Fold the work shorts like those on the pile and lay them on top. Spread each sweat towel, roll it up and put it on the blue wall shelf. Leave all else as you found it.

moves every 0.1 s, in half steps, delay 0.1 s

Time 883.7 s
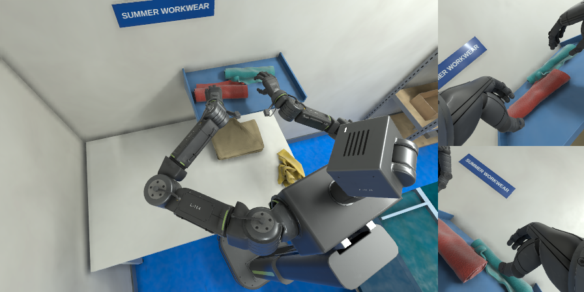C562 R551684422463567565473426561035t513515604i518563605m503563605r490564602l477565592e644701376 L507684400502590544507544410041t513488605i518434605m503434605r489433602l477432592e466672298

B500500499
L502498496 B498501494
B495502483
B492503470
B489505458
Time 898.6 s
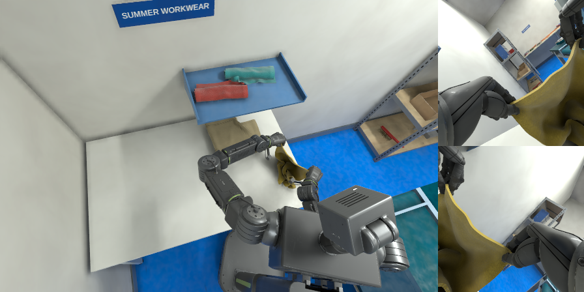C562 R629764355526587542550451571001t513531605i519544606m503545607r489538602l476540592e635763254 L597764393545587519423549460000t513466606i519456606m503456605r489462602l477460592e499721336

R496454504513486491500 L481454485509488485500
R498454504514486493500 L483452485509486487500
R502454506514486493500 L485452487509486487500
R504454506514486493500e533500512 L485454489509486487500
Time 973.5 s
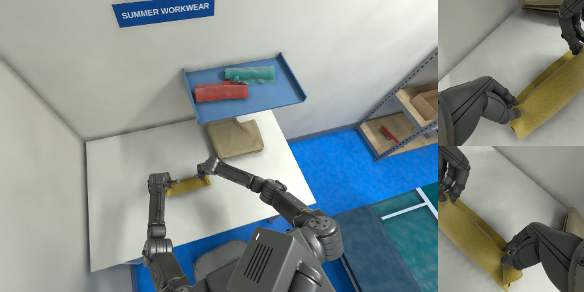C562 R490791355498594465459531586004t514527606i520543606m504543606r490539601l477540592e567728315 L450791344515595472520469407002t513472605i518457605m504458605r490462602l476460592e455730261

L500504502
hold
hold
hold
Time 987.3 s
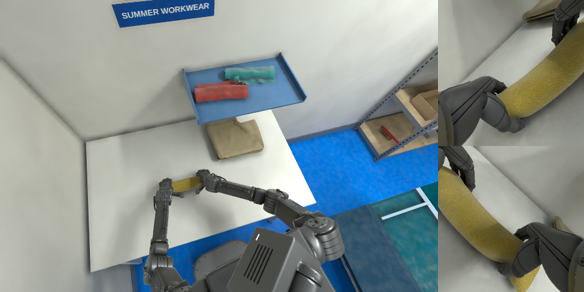C562 R490800353492600497459500591035t513515605i518562606m503562605r489560602l477566592e572735307 L451800341505600501522500402041t513488605i517435606m503434606r489433602l476433591e456738245

Rt500505500i500494500m500495500r500496500l500495500 Lt500496500i500506500m500506500r500505500l500506500
Rt500505500i500494500m500495500r500496500l500495500 Lt500496500i500506500m500506500r500506500l500506500
Rt500506500i500493500m500495500r500496500l500495500 Lt500495500i500506500m500506500r500506500l500506500
Rt500506500i500493500m500495500r500496500l500495500 Lt500495500i500506500m500506500r500506500l501506500
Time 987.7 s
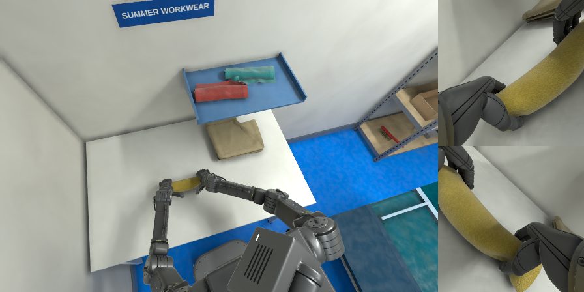C562 R490800353492600497459500591026t513518605i518556606m503557605r489556602l477560592e572735307 L451800341505600501522500402030t513484605i517441606m503441606r489439603l476441592e456738245

Rt500507500i500492500m500494500r500496500l500495500 Lt500495500i500507500m500506500r500506500l501505500
Rt500507499i500491499m500494499r500496500l500495500 Lt500494499i500507499m500506499r500506500l500505500
Ri500490499m500494499r500495500l500495500 Lt499493499i500508499m500506499r500506500l500504500
Rt501504499i499493499m500494499r500495500l500495500 Lt499494500i500507500m500506500r500506500l500505500
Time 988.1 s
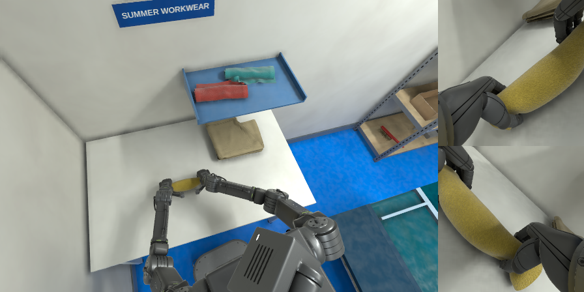C562 R490800353492600497459500591019t512520605i518551607m503552606r489551602l477553592e572735307 L451800341505600501522500402019t513480605i517448606m503448606r489447603l477447592e456738245

Ri499496498m500494499r500495500l500494500 Lt499495500i500506500m500505500r500506499l500505500
Rm500494499r500495500l500494500 Lt500494500i500508500m500506500r500506499l500505500
Rm500494499r500494500l500494500 Lt500498499i500509498m500507499r500506500l500505500
Rt500505499m500494499r500494500l501494500 Li500506498m500507499r500505500l500505500
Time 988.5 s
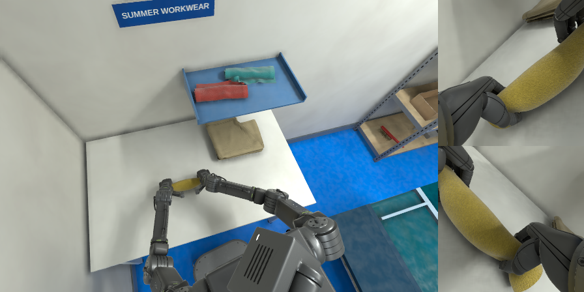C562 R490800353492600497459500591017t512519605i518549606m503548606r489546603l476546592e572735307 L451800341505600501522500402013t513478605i518451607m503453606r489453602l477453592e456738245

Rm500493499r500494499l501494500 Li500504499m500507499r500506500l500505500
Rm500493499r501495499 Lt500495499i500504499r500506499l500504500
Rt500507499m500498499r501498499l500500499 Lt501484497i499509497m500504498
Rt501519496i499492497m501496497 Lt502474492i498515494m501506496
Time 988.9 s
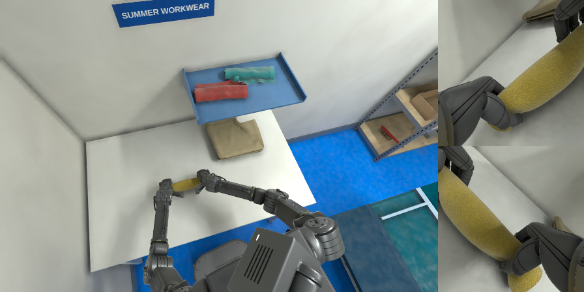C562 R490800353492600497459500591016t512517605i518548606m503545607r489541603l477540592e572735307 L451800341505600501522500402012t513481605i518454606m503458607r489460603l476459592e456738245

Rt502529491i499487495m501493495l500501500 Lt503469488i498518492m501508494
Rt503532488i499485494m501491495 Lt503471489m501508495
Rr500498499
Rm501491496l500499500
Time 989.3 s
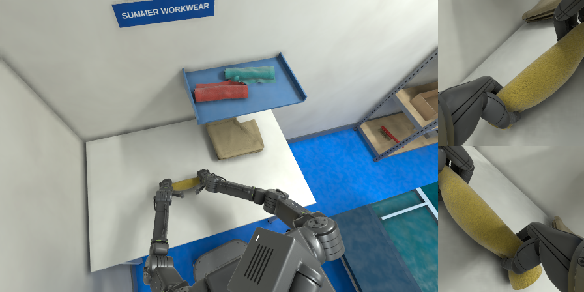C562 R490800353492600497459500591009t513524604i517546605m503545606r489542603l477542592e572735307 L451800341505600501522500402007t513476604i518455606m504457606r489460602l476460592e456738245

Rt503528489i500486494m501490496r500497499 Lt503472489i498518492m500510495
Ri500485494l500498500
hold
Rt502529489m500489495 Lt503471489i498519492m503509496
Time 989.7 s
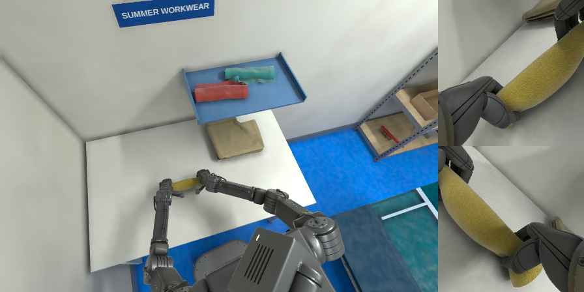C562 R490800353492600497459500591007t515524604i523543605m505545606r489541603l476540592e572735307 L451800341505600501522500402007t512476604i518455606m501458605r489460602l476460592e456738245

Ri493489495
Rt501530488m499489495
Ri495486494 Lt503470488m501510495
R502500498
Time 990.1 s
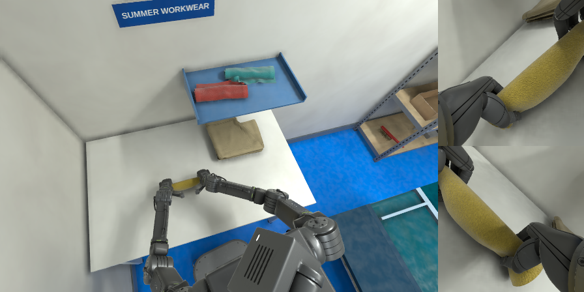C562 R490800353492600497458500591007t514525604i516545605m505544607r489541603l477540592e572735307 L451800341505600501522500402007t513476604i518456606m503458606r489460603l476460592e457738245

Ri501484493
Rm500488494 Li497519491m503510495
Rt502530488
hold
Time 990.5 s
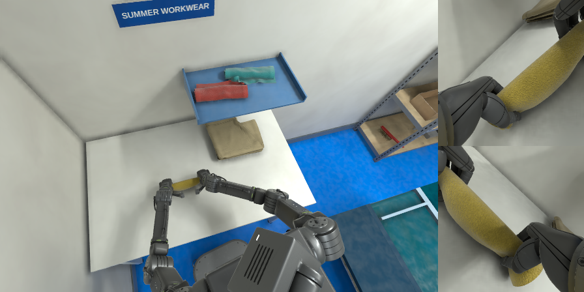C562 R490800353492600497458500591006t514525605i515543605m507544607r489541603l476540592e572735307 L451800341505600501522500402007t512476604i519456606m501458606r489460603l476460592e456738245

Ri501485494
hold
hold
L500498500
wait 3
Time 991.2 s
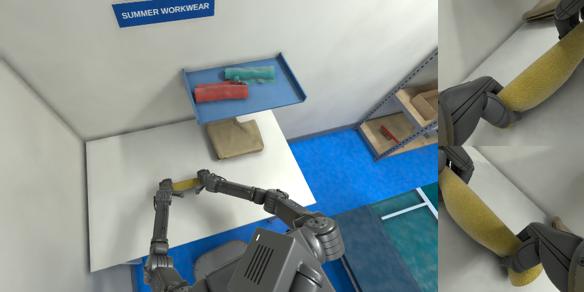C562 R490800353492600497459500591007t515524605i517543606m507544607r489541603l476540592e572735307 L451800341505600501522500402006t512476604i519456606m501458606r489460603l476460592e456738245

hold
L502498498
hold
hold
hold
R502500498
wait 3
R502494500e496492500 L500492498e496490504
R502480500e496478500 L500478498e496476504
R502460498e498460500 L500458498e496460504
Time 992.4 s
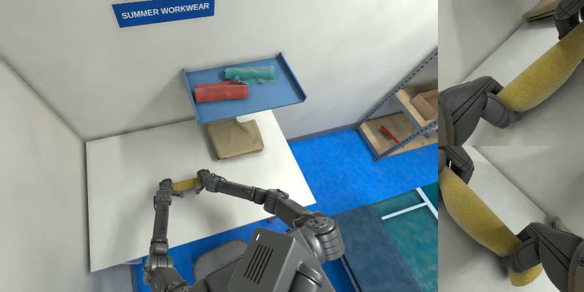C562 R490799353492600497459500591007t515524605i517543606m507544607r489541602l476540592e572734307 L451799341505600501522500402006t512476604i519456606m501458606r489460603l476460592e456737245

R502442498e500448502 L500442498e496448502
R502432498e502444504 L502432498e496442500
R502436498e500444502 L502436498e498444502
R502442498e498444502 L502442498e500444504
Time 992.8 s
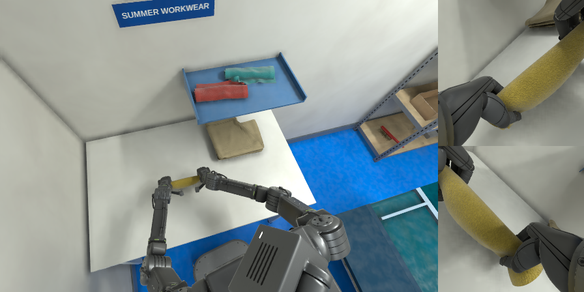C562 R490789353492600497459500591007t515524605i517543606m507544607r489541602l476540592e572726308 L451789341505600501522500402006t512476604i519456606m501458606r489460602l476460592e456728245

R502450500e494444500 L500450498e502444506
R502462500e492450499 L500462498e503450508
Le502468506
R502492498
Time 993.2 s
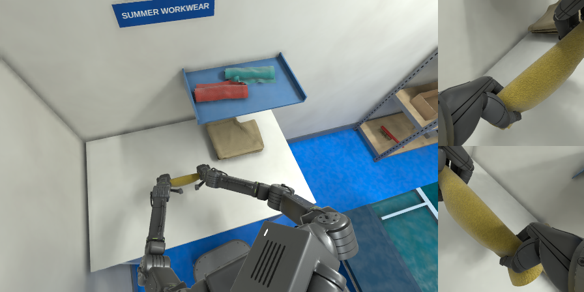C562 R490782353492600497459500591007t515524605i517543606m507544607r489541602l476540592e572718307 L451783341505600501522500402006t512476604i519456606m501458606r489460602l476460592e456720245

hold
hold
R502490498502500502500 L502488500
R504478498506500504500 L502478498502500502500
R506464498508500505500 L504464498506500504500
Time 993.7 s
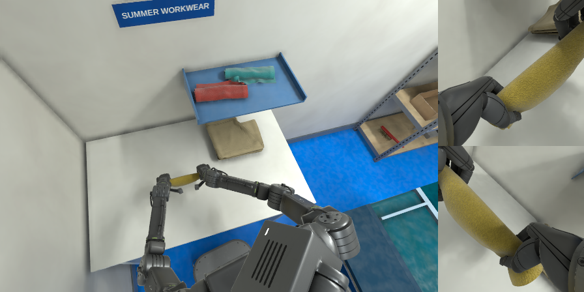C562 R490782353492600497459499591007t515524605i517543606m507544607r489541602l476540592e572717307 L451782341505600501522500402006t512476604i519456606m501458606r489460602l476460592e456720245

R506452500510500505500 L504452498508500503500
R508436501510498505500 L506436500512500503500
R508424503512498505500 L508424499514500503500
R510416505515498507500 L510416501516500503500
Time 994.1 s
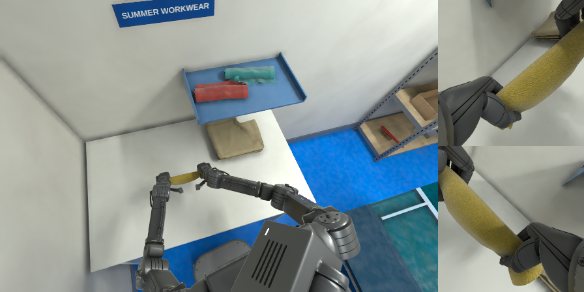C562 R490774353489599503458493591007t515525605i517544606m508544607r489541602l476540592e577718308 L451774342503600506522506403006t512476604i519456606m501459606r489460602l476460592e454721241

R512414505515498507500 L512414501516498503500
R515416507515498507500e533490518 L514414503516498503500
R515416507515498507500e532488520 L514416505516498503500
R517418509515498507500e532486520 L516418505516498503500
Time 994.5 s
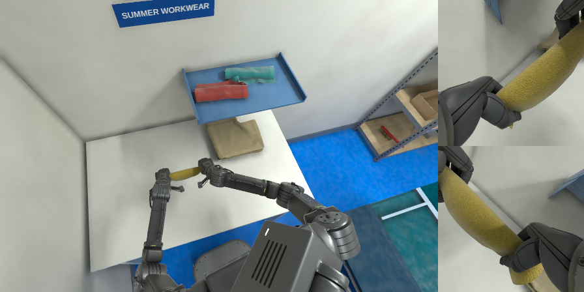C562 R492760355485598511458484589006t515525605i517544606m508544607r489541603l476540592e583716310 L453760343501599516522515404006t512476604i519456606m501459606r489460602l476460592e453721238

R517418511515498507500e529486518 L517418509516498503500
R519420515515498507500e531484518 L521418511516498505500
R523420518515498509500 L523420512516498505500
R526420520517496509500 L527420516516498505500
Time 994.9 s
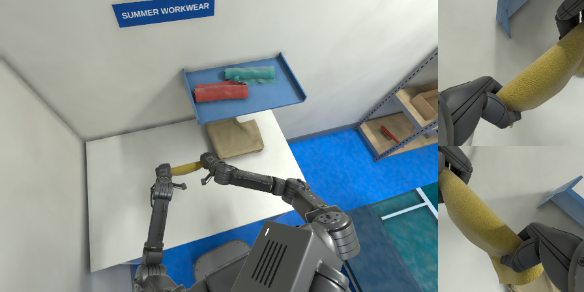C562 R495746357481596519458475587005t515526605i517544606m507544607r489541603l477540592e588714313 L456746345499597524523524406006t512476604i519456606m501459606r489460602l476460592e454721238

R530422524517496509500 L529422518516496505500
R532424526517496507500 L534422520516496503500
R532424528515496507500 L534424522516496503500
R532424530515496507500 L536424521516496505500
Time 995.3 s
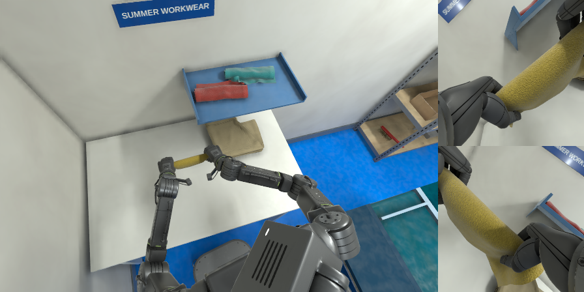C562 R499733362477593527457465583005t515526604i517544606m507544607r489541603l477540592e594711316 L460733348496594533524533409006t512476604i519456606m501458606r489460602l476460592e457722242

R534424530515496509500e540470521 L534424522516496505500
R534424530515496509500e540468521 L536422521516496505500
R532422528515496509500e538466521 L534422522516496505500e517492539
R532420526515496507500 L534420522516496505500e497482540
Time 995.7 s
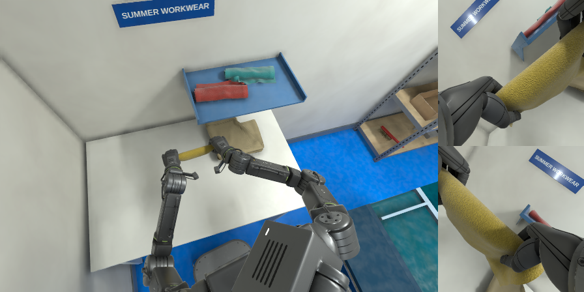C562 R504721367472590533457457579005t515527604i517545606m507544607r489541603l477539592e601706319 L466721353493591541525541412006t512475604i519456606m501458606r489460602l476460592e461721248

R530420524513496507500 L531422518516496503500e491478541
R528420522513496507500 L529420516514496503500e487476543
R528420522513496507500 L527420516514496503500e483470545
R528420520513496507500 L527420516514496503500e487470547
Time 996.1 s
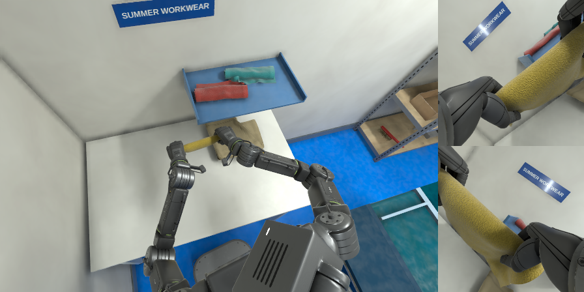C562 R509708372467586539457450575005t515527604i517545606m507544607r489541603l477539592e606700322 L471708356490587548527549417006t512475604i519456606m501458606r489460602l476460592e459717255

R526420520513496507500 L527420514512498505500
R523428516510496505500 L525428512512498503500
R519436515508496505500 L521438509510498503500
R515452511506498504500 L517452507
